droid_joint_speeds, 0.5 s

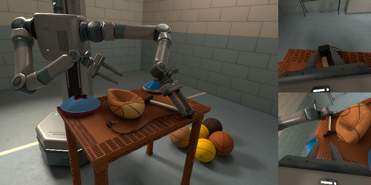R joints 44 -16 -73 106 -140 63 64, 314 425 747, -5 88 -48, 56 -37 -74, 42. L joints 56 96 -87 106 25 -50 -81, 471 791 642, 47 57 -67, 78 -63 1, 50. Torso joints 470. Camera 1219 564 1021, -93 -2 -36, -4 100 4

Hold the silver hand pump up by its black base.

[-0.04, 0.01, -0.03, -0.04, -0.02, -0.05, -0.03, 0.67, 0.03, 0.14, -0.12, 0.12, -0.33, 0.33, 0.58, 0.69, 0.000]
